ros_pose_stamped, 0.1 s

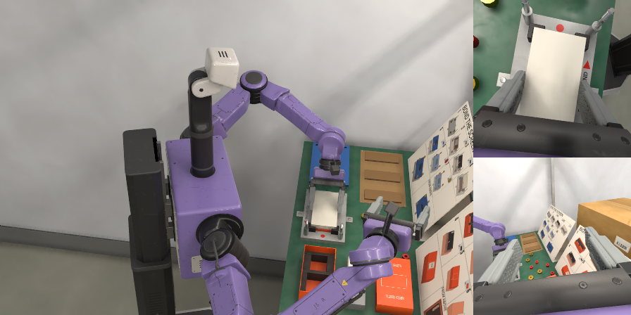R 450 -377 422, 64 76 -7, 76 -63 15, 94. L 443 74 44, -17 -47 -87, -94 34 0, 78. Base. Camera -98 -1337 1325, 14 79 -59, 98 -18 0
right_pose: {position: {x: 0.4495, y: -0.3771, z: 0.4216}, orientation: {x: -0.639, y: -0.357, z: -0.637, w: 0.242}}
right_gripper: {position: 0.0940}
left_pose: {position: {x: 0.4427, y: 0.0742, z: 0.0436}, orientation: {x: 0.554, y: -0.791, z: 0.149, w: 0.211}}
left_gripper: {position: 0.0776}
base: {forward: 0.0000, left: 0.0000, turn_left: 0.000}

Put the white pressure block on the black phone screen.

right_pose: {position: {x: 0.4492, y: -0.3771, z: 0.4218}, orientation: {x: -0.638, y: -0.357, z: -0.637, w: 0.242}}
left_pose: {position: {x: 0.4428, y: 0.0741, z: 0.0435}, orientation: {x: 0.554, y: -0.791, z: 0.149, w: 0.211}}
left_gripper: {position: 0.0936}
base: {forward: 0.0000, left: 0.0000, turn_left: -0.001}
